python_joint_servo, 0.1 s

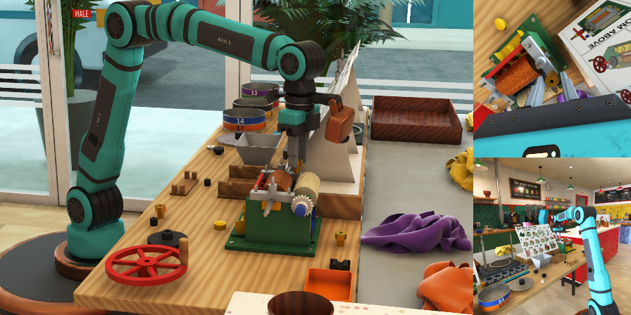R joints 33 15 83 0 81 -7, 693 -408 938, 0 0 -100, 44 90 0, 32. Base. Camera 762 -1933 1414, -13 95 -30, 99 14 1
arm.servo_j([0.573, 0.266, 1.454, -0.002, 1.421, -0.116])
arm.gripper.move(0.032)
base.move(0.000, 0.000, 0.000)

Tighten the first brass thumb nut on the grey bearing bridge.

arm.servo_j([0.576, 0.264, 1.454, 0.005, 1.419, -0.530])
